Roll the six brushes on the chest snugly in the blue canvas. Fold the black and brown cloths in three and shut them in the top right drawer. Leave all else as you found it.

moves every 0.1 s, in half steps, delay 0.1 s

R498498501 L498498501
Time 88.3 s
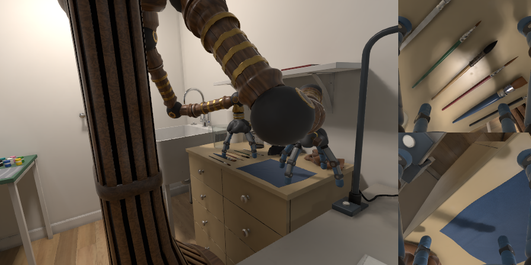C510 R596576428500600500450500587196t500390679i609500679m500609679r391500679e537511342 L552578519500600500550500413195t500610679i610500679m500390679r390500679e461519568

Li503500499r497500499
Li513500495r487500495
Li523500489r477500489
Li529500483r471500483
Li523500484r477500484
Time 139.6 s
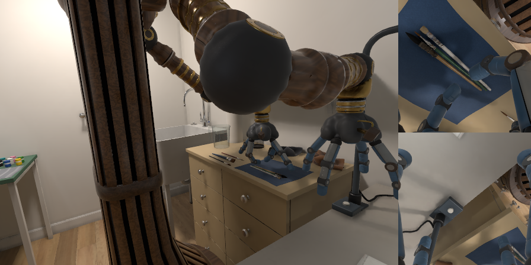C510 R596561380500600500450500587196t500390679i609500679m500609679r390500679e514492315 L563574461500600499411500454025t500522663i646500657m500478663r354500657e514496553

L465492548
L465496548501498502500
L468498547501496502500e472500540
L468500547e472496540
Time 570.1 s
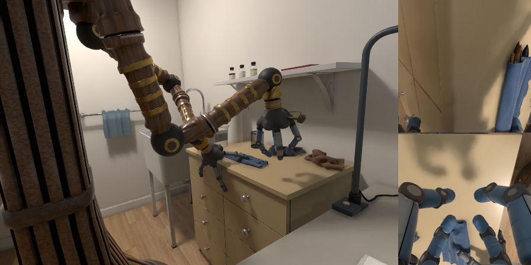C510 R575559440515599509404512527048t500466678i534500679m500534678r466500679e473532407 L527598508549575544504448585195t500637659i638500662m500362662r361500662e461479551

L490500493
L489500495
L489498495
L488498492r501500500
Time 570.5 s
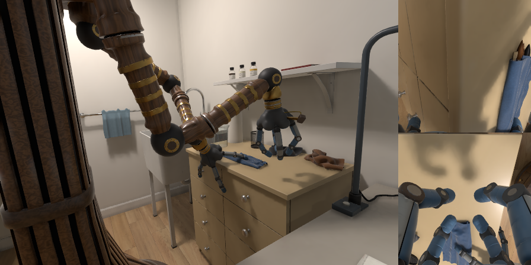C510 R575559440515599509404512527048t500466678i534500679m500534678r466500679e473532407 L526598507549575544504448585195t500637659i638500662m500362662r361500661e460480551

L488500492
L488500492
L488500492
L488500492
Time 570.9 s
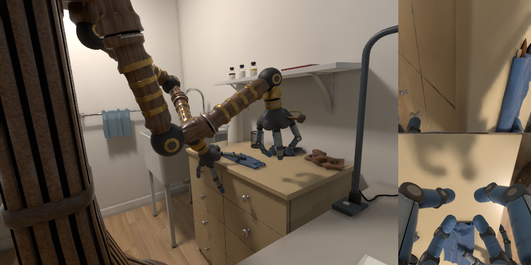C510 R575559440515599509404512527048t500466678i534500679m500534678r466500679e473532407 L523598505549575543504448585195t500637659i638500662m500362662r362501662e460481551

L489500495
L493500496r500498500
L495500496
hold
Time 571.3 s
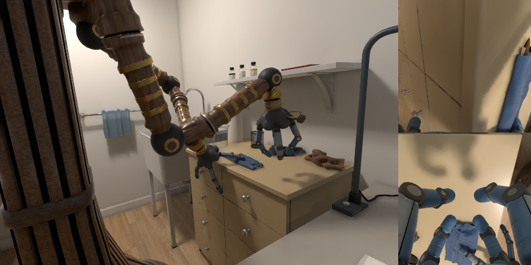C510 R575559440515599509404512527048t500466678i534500679m500534678r466500679e473532407 L522598504550575543504448585195t500637659i638500662m500362662r362501661e459481550

hold
L498498499
hold
Lr501498500
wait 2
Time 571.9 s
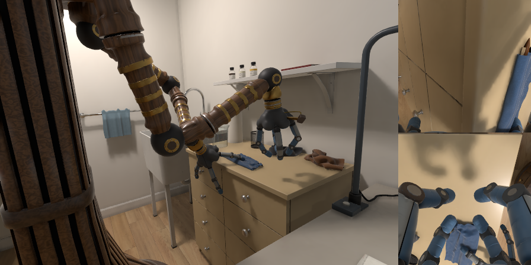C510 R575559440515599509404512527048t500466678i534500679m500534678r466500679e473532407 L522598504549575543504448585195t500637659i638500662m500362662r363500662e459481550

L500500500
L501500502
L505500506r499498499
L508500507
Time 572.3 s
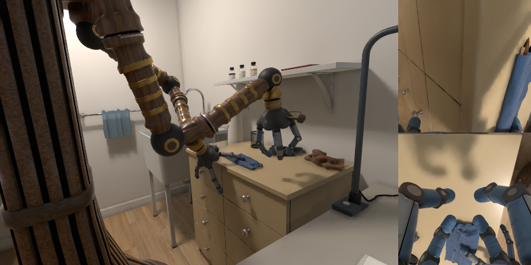C510 R575559440515599509404512527048t500466678i534500679m500534678r466500679e473532407 L523598505550575543504448585195t500637659i638500662m500362662r363499662e459481551

L508500507r498499499
L508498507
L509498505r499501499
L509498505r500502500
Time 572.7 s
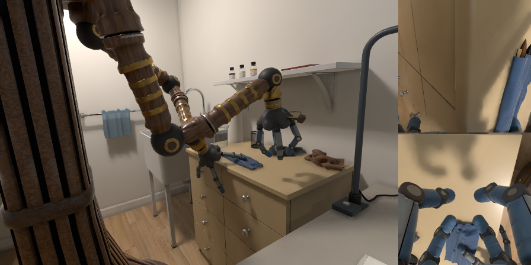C510 R575559440515599509404512527048t500466678i534500679m500534678r466500679e473532407 L525598506549575544504448585195t500637659i638500662m500362662r362498661e460480551

L509498505
L508498507
L505500506
L503500503
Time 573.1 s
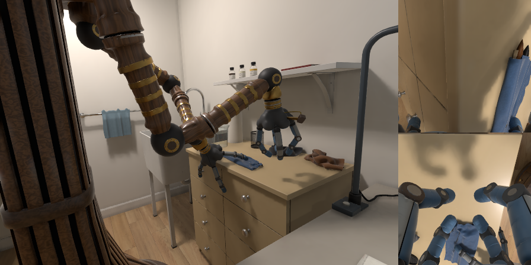C510 R575559440515599509404512527048t500466678i534500679m500534678r466500679e473532407 L527598507549575544504448585195t500637659i638500662m500362662r362500662e460480551

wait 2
L498498499
hold
L498496499
L496490499501500498500
L494482498503500497500
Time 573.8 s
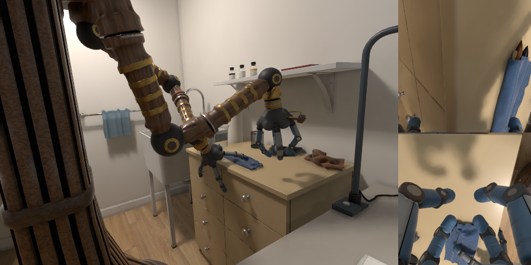C510 R575559440515599509404512527048t500466678i534500679m500534678r466500679e473532407 L527598507549575544504448585195t500637659i638500662m500362662r362500662e460479551

L492486500506498493500
L489492501507498490500
L485500502511498484500e503518484
L482506503513500483500e500526479
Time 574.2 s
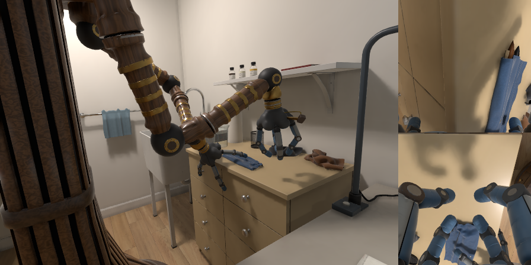C510 R575559440515599509404512527048t500466678i534500679m500534678r466500679e473532407 L525595508553570547500444583195t500637659i638500662m500362662r362500661e460481550

L485514502512500487500e489534480
L489520503507498490500e482538484
L491522502504498493500e478538489
L494520500504500495500e477532493
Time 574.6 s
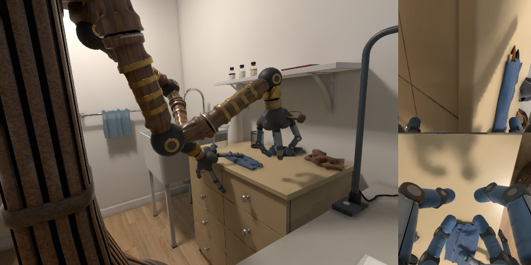C510 R575559440515599509404512527048t500466678i534500679m500534678r466500679e473532407 L523599509559562552494439579195t500637659i638500662m500362662r362500661e456489547

Le487518496
L496502499
hold
hold
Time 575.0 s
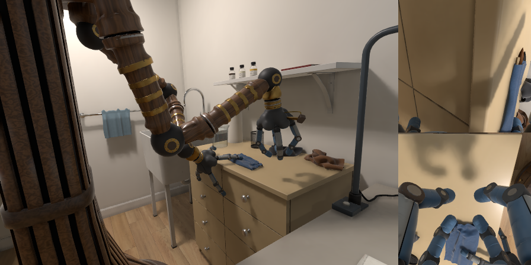C510 R575559440515599509404512527048t500466678i534500679m500534678r466500679e473532407 L522601509560560553493438578195t500637659i638500662m500362662r361501661e455491546

Lr501499500
hold
L494500498r500499500
L490500497
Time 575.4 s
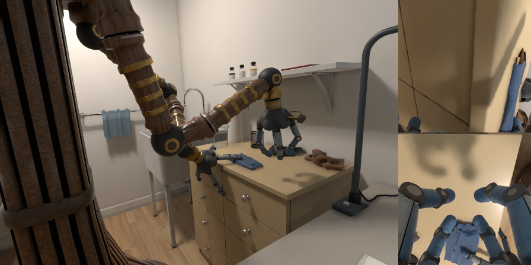C510 R575559440515599509404512527048t500466678i534500679m500534678r466500679e473532407 L522601509560560553493438578195t500637659i638500662m500362662r363501662e454491546

L489500495
L491500495
L491498495r500499500
L489498495r500498500
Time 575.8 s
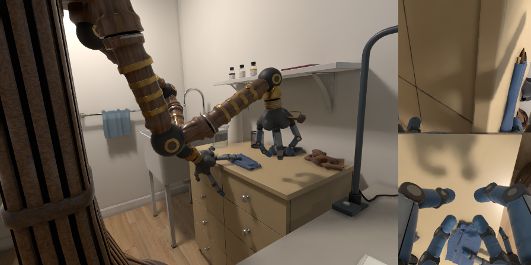C510 R575559440515599509404512527048t500466678i534500679m500534678r466500679e473532407 L521601508560560553493438578195t500637659i638500662m500362662r362500661e454492546

L489500495
L489500495
L489500495
L491500495
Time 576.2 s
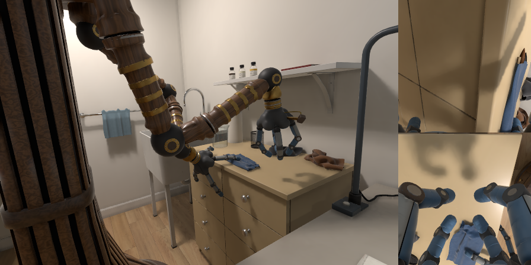C510 R575559440515599509404512527048t500466678i534500679m500534678r466500679e473532407 L518601507560560553493438578195t500637659i638500662m500362662r361500661e453492546

L493500496
hold
Lr501499501
hold
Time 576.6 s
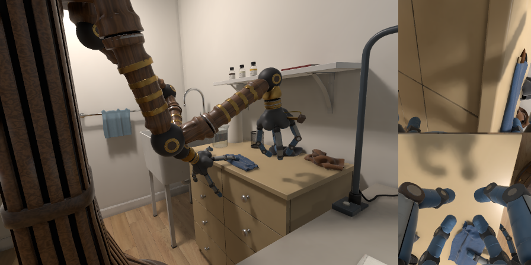C510 R575559440515599509404512527048t500466678i534500679m500534678r466500679e473532407 L517601507560560553493438578195t500637659i638500662m500362662r361500661e453493546

hold
Lr502500501
hold
hold
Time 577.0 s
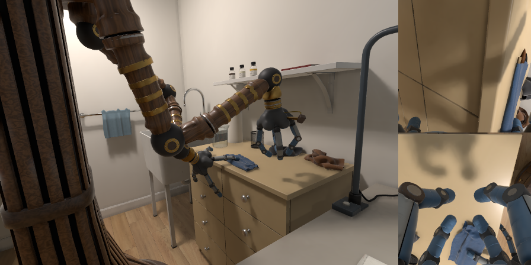C510 R575559440515599509404512527048t500466678i534500679m500534678r466500679e473532407 L517601506560560553493438578195t500637659i638500662m500362662r362500661e453493546

Lr502499501
hold
hold
L500498500
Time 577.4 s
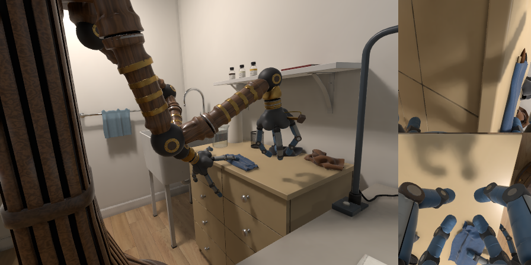C510 R575559440515599509404512527048t500466678i534500679m500534678r466500679e473532407 L518601506560560553493438578195t500637659i638500662m500362662r363500662e453493546

L501498502r500499500
L503498503499500502500
L507498504r500499500
L508498507499500504500r500499500
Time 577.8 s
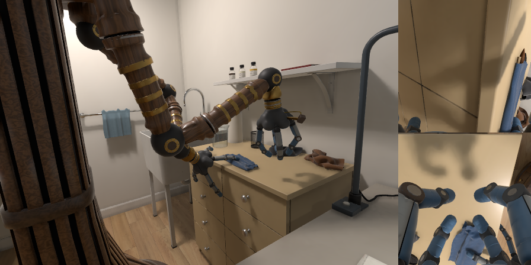C510 R575559440515599509404512527048t500466678i534500679m500534678r466500679e473532407 L519600507560561553493438578195t500637659i638500662m500362662r362500662e453492547

L508498507
L508498507
L511498505499500502500
L511496505499500504500
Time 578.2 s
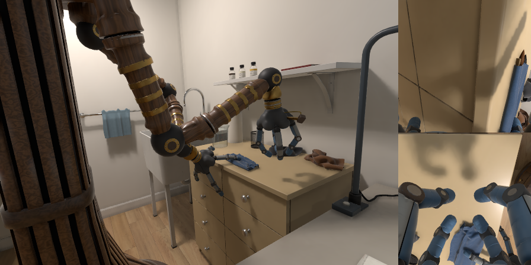C510 R575559440515599509404512527048t500466678i534500679m500534678r466500679e473532407 L521600509559562552495439579195t500637659i638500662m500362662r362499662e454491548

L508496507
L508498507r499501500
L507498506498498501500
L505496504r500501500
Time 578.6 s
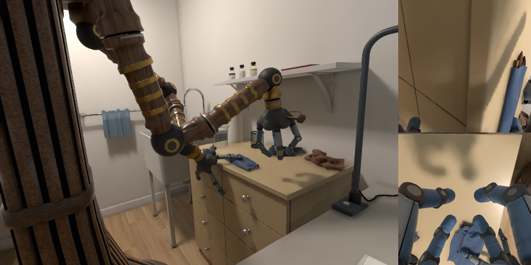C510 R575559440515599509404512527048t500466678i534500679m500534678r466500679e473532407 L523600510557564552495440580195t500637659i638500662m500362662r361500662e454489549

L505496504499500502500
hold
hold
hold
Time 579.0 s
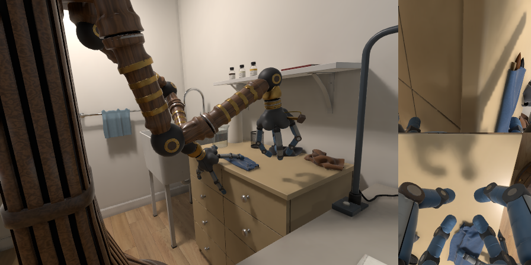C510 R575559440515599509404512527048t500466678i534500679m500534678r466500679e473532407 L524600511557564552496440580195t500637659i638500662m500362662r362500662e454489549

L497490497
L495482496498500501500
L493474494497500503500
L492470491496500505500
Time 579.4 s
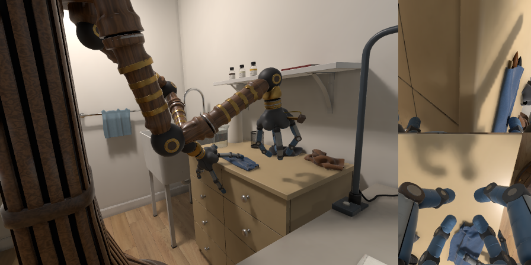C510 R575559440515599509404512527048t500466678i534500679m500534678r466500679e473532407 L523597510556566551497441581195t500637659i638500662m500362662r362500662e454487551

L492466485495502511500
L488466476491502518500e512466516
L489466468487502521500
L491468460487502523500
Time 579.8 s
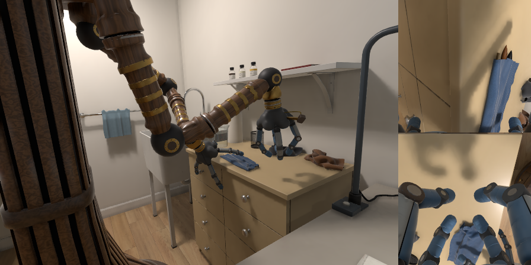C510 R575559440515599509404512527048t500466678i534500679m500534678r466500679e473532407 L521590505548575545504446584195t500637659i638500662m500362662r362500662e456480554

L493472458487502523500
L493474458485502523500
L495474459485500523500
L497474460487500523500
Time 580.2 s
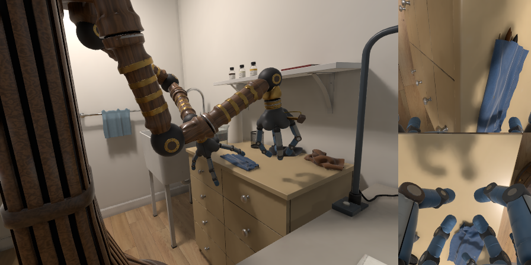C510 R575559440515599509404512527048t500466678i534500679m500534678r466500679e473532407 L519585497537585537513456589195t500637659i638500662m500362662r362500662e458476555

L498476458487502523500
L499480460487502523500
L501482461485502523500
L501486461486502521500
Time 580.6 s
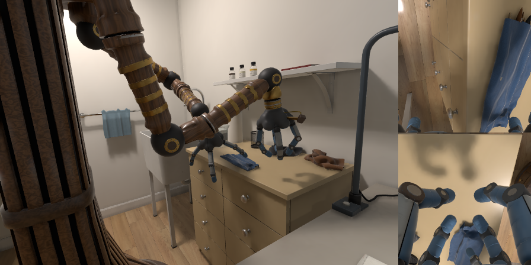C510 R575559440515599509404512527048t500466678i534500679m500534678r466500679e473532407 L519580486520594526522470593195t500637659i638500662m500362662r362500662e462474553

L501498463487502521500
L498510466488502519500
L498520479490500514500
L498526491496500507500e503510488
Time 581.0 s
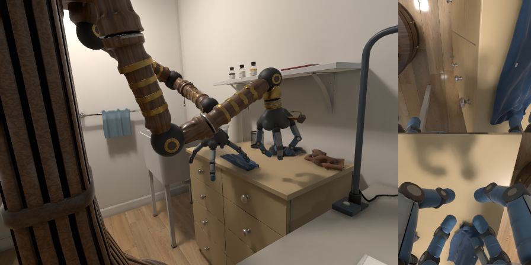C510 R575559440515599509404512527048t500466678i534500679m500534678r466500679e473532407 L518582479507598518526481595195t500637659i638500662m500362662r362500662e464475550

L498524499e503508490
L498520499e499508496
hold
hold
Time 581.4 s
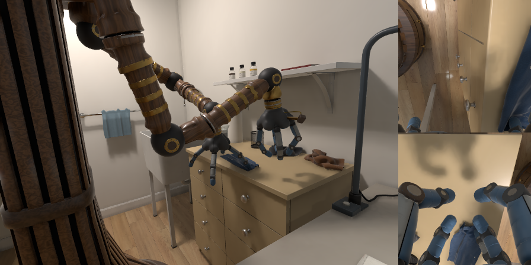C510 R575559440515599509404512527048t500466678i534500679m500534678r466500679e473532407 L518586479506598518526481595195t500637659i638500662m500362662r361501661e464477549

L498502501499500502500
hold
Lr501499501
hold
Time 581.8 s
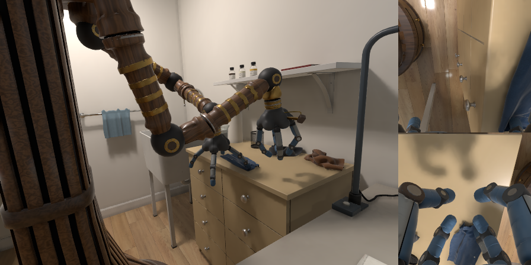C510 R575559440515599509404512527048t500466678i534500679m500534678r466500679e473532407 L518587479507598517526482595195t500637659i638500662m500362662r360500661e464477549

L500500500
L502500501r502499501
L505500504
L508500507r503499502
L512500508r502499501
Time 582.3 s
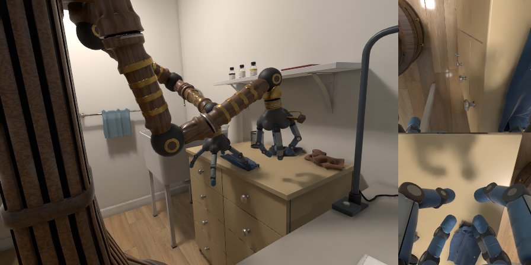C510 R575559440515599509404512527048t500466678i534500679m500534678r466500679e473532407 L519587480507598517526482595195t500637659i638500662m500362662r362500661e464477549

L514500508
L514502508
L512502508
L512502508r500501500
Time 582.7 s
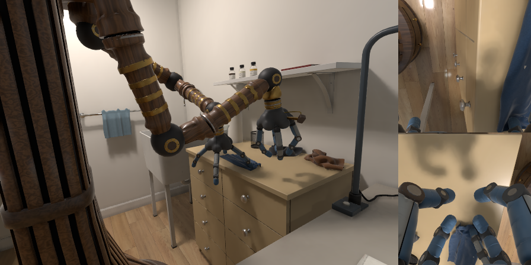C510 R575559440515599509404512527048t500466678i534500679m500534678r466500679e473532407 L523587481507598517526482595195t500637659i638500662m500362662r363499662e465476549

L514500510
L514500510
L514500508
L512500508
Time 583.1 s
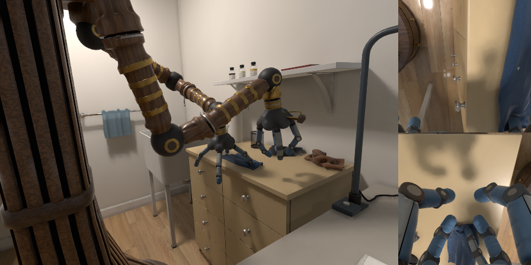C510 R575559440515599509404512527048t500466678i534500679m500534678r466500679e473532407 L526587483507598517526482595195t500637659i638500662m500362662r362500662e465476549

L510502507
L509502505
L507500504
hold
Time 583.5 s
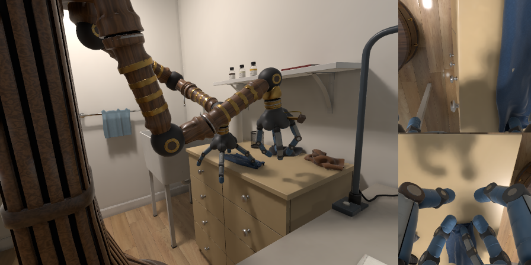C510 R575559440515598509404512527048t500466678i534500679m500534678r466500679e473532407 L528587484507598517526482595195t500637659i638500662m500362662r362500662e466476548

hold
hold
L500490500r500501500
L502480501
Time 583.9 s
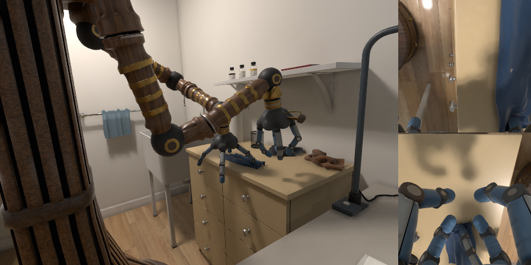C510 R575559440515599509404512527048t500466678i534500679m500534678r466500679e473532407 L529586484507598517526482595195t500637659i638500662m500362662r362500662e466475548

L508472500495500503500r499500500e507482504
L517468499489500503500
L532470499482500503500
L541476502474500505500
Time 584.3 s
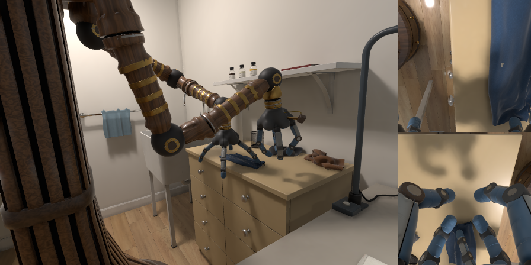C510 R575559440515599509404512527048t500466678i534500679m500534678r466500679e473532407 L533580484505599509527490596195t500637659i638500662m500362662r361500662e466472550

L547482503470500504500
L544488500472500504500
L532500499479500502500
L519514499485498500500
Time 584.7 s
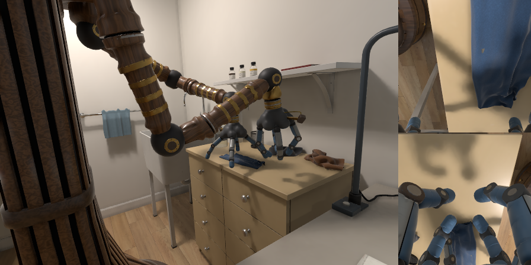C510 R575559440515599509404512527048t500466678i534500679m500534678r466500679e473532407 L542578484501600491527508596195t500637659i638500662m500362662r361500662e463474552

L508522500
L502524499
L498516499
hold
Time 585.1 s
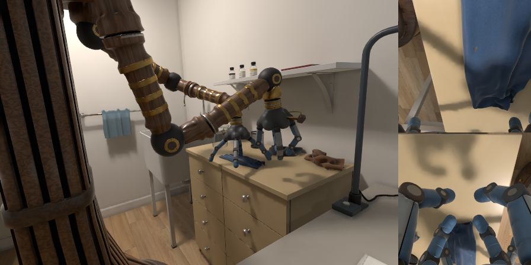C510 R575559440515598509404512527048t500466678i534500679m500534678r466500679e473532407 L544582483501599487526513596195t500637659i638500662m500362662r361500662e463477550

L500500500
L502498501
L503498503t500499501
L505498504
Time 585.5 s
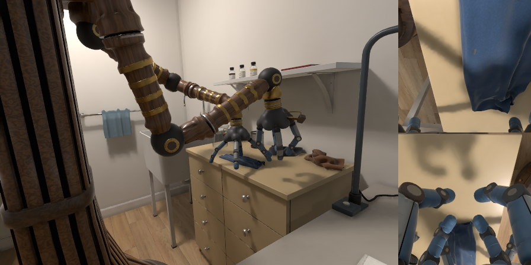C510 R575559440515599509404512527048t500466678i534500679m500534678r466500679e473532407 L544583484502599487526512596195t500637659i638500662m500362662r361500662e463477550

L507498504
L509500505t500499500e510494493
L509500505
L507498504
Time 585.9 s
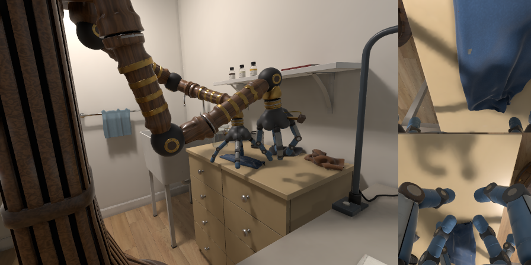C510 R575559440515598509404512527048t500466678i534500679m500534678r466500679e473532407 L547583485501599487526512596195t500636659i638500662m500362662r361500662e464476549

L507498504
L507498506
L507500506
L507500504
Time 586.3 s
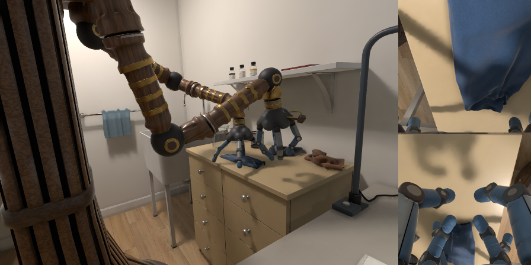C510 R575559440515599509404512527048t500466678i534500679m500534678r466500679e473532407 L548583486501599487526512596195t500636659i638500662m500362662r361500662e465476548

hold
L502498501
hold
hold
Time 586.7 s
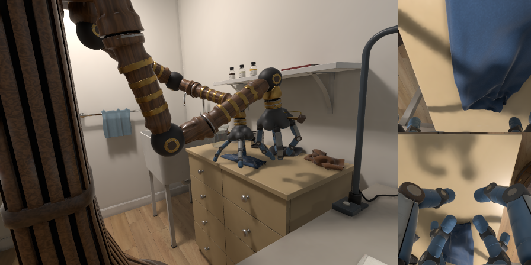C510 R575559440515599509404512527048t500466678i534500679m500534678r466500679e473532407 L549583487502599487526512596195t500636659i638500662m500362662r361500662e465476548

hold
hold
Lt500501500
L498498501500502500500
L498488501
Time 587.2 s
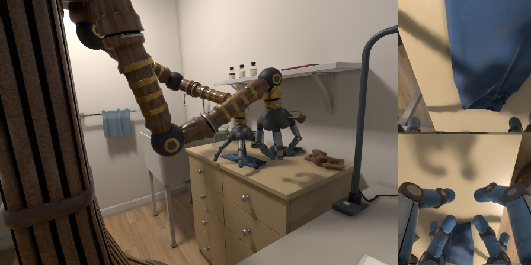C510 R575559440515599509404512527048t500466678i534500679m500534678r466500679e473532407 L549582487501599487527512596195t500637659i638500662m500362662r361500662e465476548

L498476501500502500500
L497468503500504500500
L494464505502508501500
L491466510504518499500
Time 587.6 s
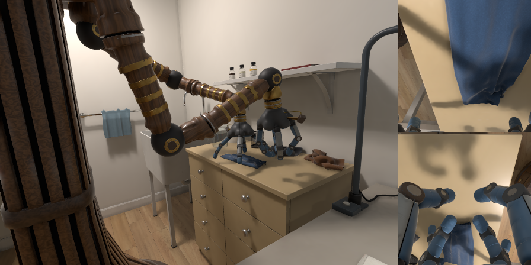C510 R575559440515599509404512527048t500466678i534500679m500534678r466500679e473532407 L549576488501599488530512595195t500637659i638500662m500362662r361500662e465473550

L490470514504526499500
L484476520504530499500e502474515
L481480523504530499500e499474516
L481484523504530499500e497478516
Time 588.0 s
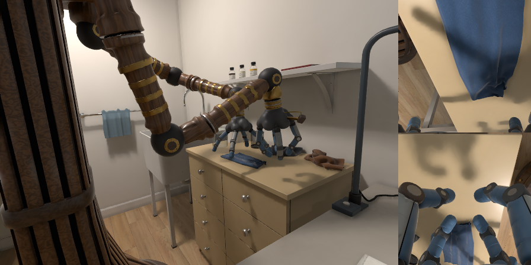C510 R575559440515599509404512527048t500466678i534500679m500534678r466500679e473532407 L545571493500600491552507585195t500637659i638500662m500362662r361500662e465467555

L481488523506530500500
L483492522506530500500
L486494519504530499500
L487496517504530499500
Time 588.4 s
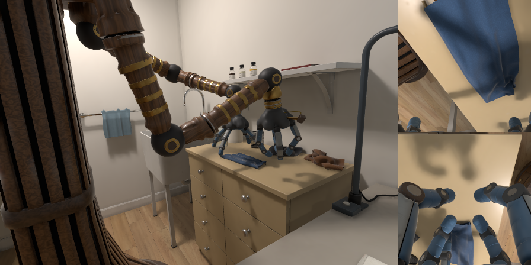C510 R575559440515599509404512527048t500466678i534500679m500534678r466500679e473532407 L542569498499600496571504570195t500637659i638500662m500362662r361500662e463464558

L485496516506528500500
L488496513504526499500
L491498510504522499500
L491498508504516499500
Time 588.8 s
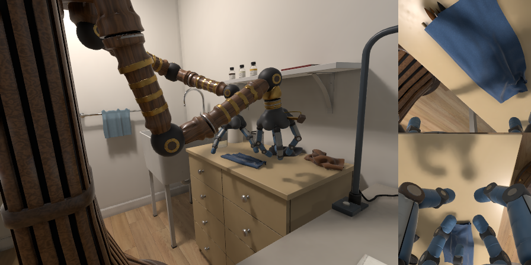C510 R575559440515599509404512527048t500466678i534500679m500534678r466500679e473532407 L540569500499600499582501557195t500637659i638500662m500362662r361500662e463461560

L494498507502512499500
hold
hold
hold
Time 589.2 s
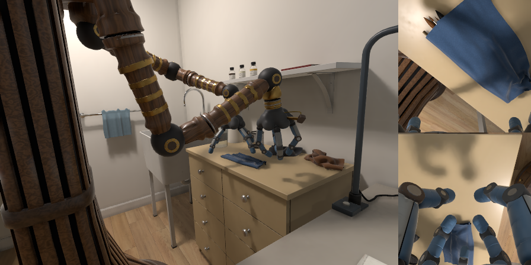C510 R575559440515599509404512527048t500466678i534500679m500534678r466500679e473532407 L540569501500600500585500553195t500637659i638500662m500362662r361500662e462461560

Lt500498502i501500500m500501501
Lt500491508i503500499m500508506r498500499
Lt500482515i501500500m500519513r497500499
Lt500477516i502500499m500524515r494500497
Lt500480512i501500500m500521511
